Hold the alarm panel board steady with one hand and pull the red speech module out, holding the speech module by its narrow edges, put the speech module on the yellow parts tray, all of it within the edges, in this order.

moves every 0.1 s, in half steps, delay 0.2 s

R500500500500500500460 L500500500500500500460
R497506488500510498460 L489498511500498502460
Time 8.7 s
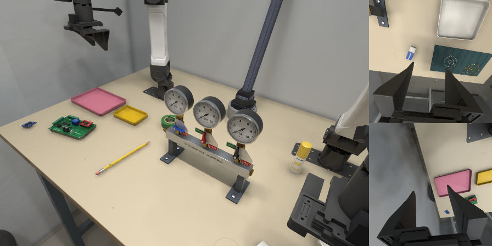C536 R423569463499600501581501442075 L560579293500600500582501442075

R493514467500524496465 L471498531499494506460
R490522451500536496500 L443492549499492510460
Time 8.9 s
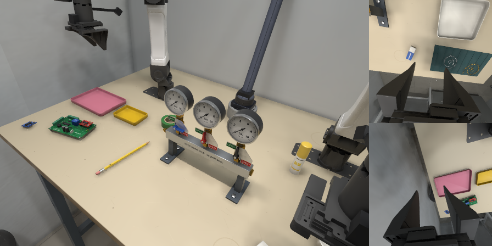C536 R423569463500600501580501440037 L559579294499600500582501442045

R489524447500542496500 L418486559499492514472
R489526445502544496500 L400478559497494516500
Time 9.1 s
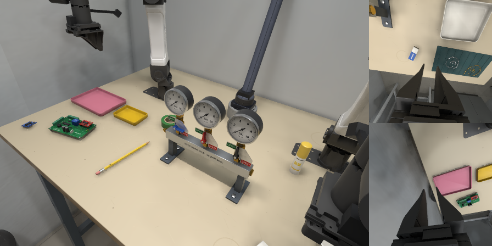C536 R422571459501600500574499432024 L555578298497600500583503444006

R489528443503544494500 L392470558495494516500
R490526439503544494500 L388464556493496515500
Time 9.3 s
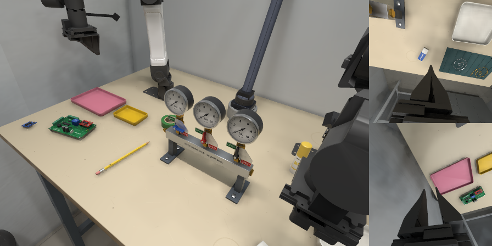C536 R422574454503600501564498423024 L546577303492600499584506446000

R490524437502544496500 L392464556493498513500
R490524433502544496500 L394466559493498513500
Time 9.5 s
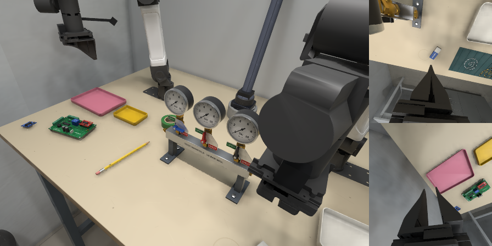C536 R421576448505600501552498415024 L536573308487599496584509447000

R490528429502546496500 L396468561491498515500
R489530425502546496500 L396472565489498515500
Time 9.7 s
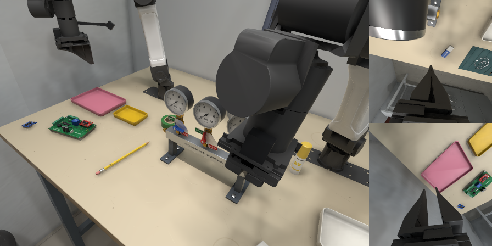C536 R420578442507600501540498408024 L526570314482598494584512447000

R487530422502546498500 L397472569488498517500
R485532418502544496500 L397474573488496519500
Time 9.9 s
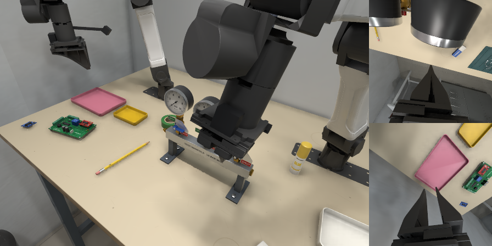C536 R419581436508600501526499403024 L516567320477597491583515446000

R486534416500544496500 L399474575488496521500
R486538412500544496500 L400478579488494523500
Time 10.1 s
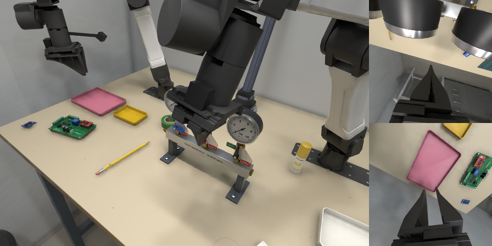C536 R418584428509600500512499401024 L507564326471595487583518446000

R484540408500544496500 L404482582488492525500
R486538410500542496500 L408486580490492525500
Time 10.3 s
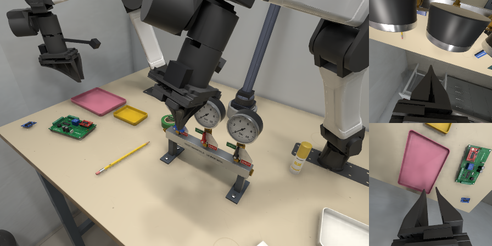C536 R416587421511599499498500400024 L498562334465592484582522447000

R487534419500538496500 L413490576491492527500
R490530429498532496500 L421494569494492526500
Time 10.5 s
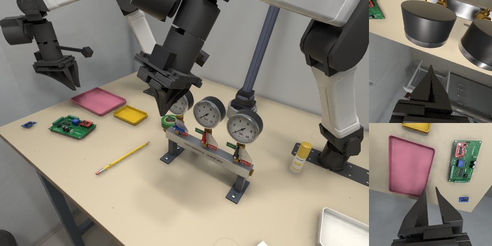C536 R415591412512599498484500401024 L489561342458588480581527448000

R493524441498528498500 L432498562494492524500
R496516459498520498500 L452500544496492518500
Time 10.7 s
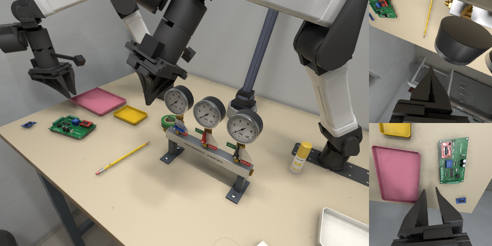C536 R414593406513599497474501404024 L482560349451584477580533449000

R496508478 L474502524
hold
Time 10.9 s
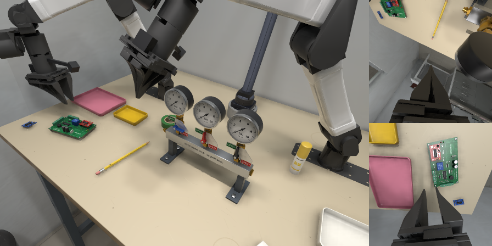C536 R414595402513599496467500406024 L477559354446580475578537450000

hold
hold
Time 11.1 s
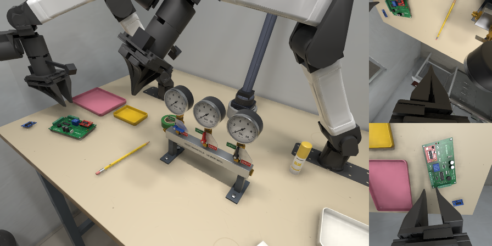C536 R414595401514599496466501406024 L476560355445579474578538451000

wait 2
R505516490502500498500 L485502511499498506500
R511532485502498496500 L472502526499496510500
R513544485504496496500 L458504538501492516500
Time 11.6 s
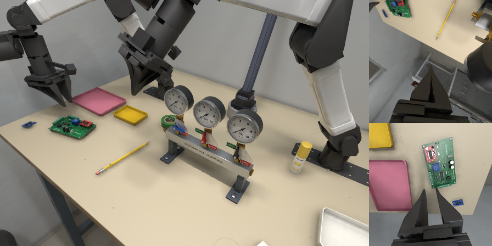C536 R414596400514599496466501406024 L476560355444579474578539451000

R511544489504496498500 L449508548502490522500
R509540491502498498500 L443516555504490526500
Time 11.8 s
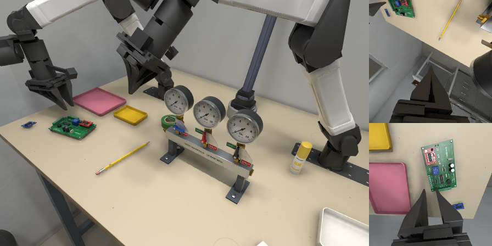C536 R415600399515599497467502405024 L472560359441577473577542452000

R507534495502500498483 L440524561506490527500
R502522496 L442526563507488529500
